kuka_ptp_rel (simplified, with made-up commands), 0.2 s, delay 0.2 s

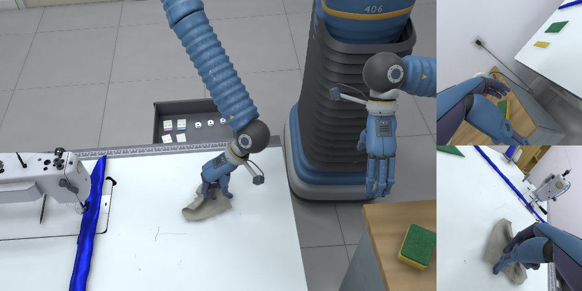R joints -41 134 24 106 79 -73 135, 716 -497 124, 2 4 -100, 14 -99 -4, 16, tips 16 18 145, 15 63 142, 6 36 79, -9 32 70. L joints 95 12 -74 95 51 -98 74, 764 -145 307, 0 0 -100, -100 0 0, 116, tips 15 27 139, 23 -111 142, 6 -111 142, -11 -111 137. Torso joints 235. Camera 1383 -429 1148, -64 -6 -77, -3 100 -5

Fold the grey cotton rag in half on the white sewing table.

R: GRIP(0.0)
R: SET_thumb({thumb_x -1.2, thumb_y 0.9, thumb_z -1.0})
R: SET_index({index_x -1.0, index_y -0.5, index_z -0.7})
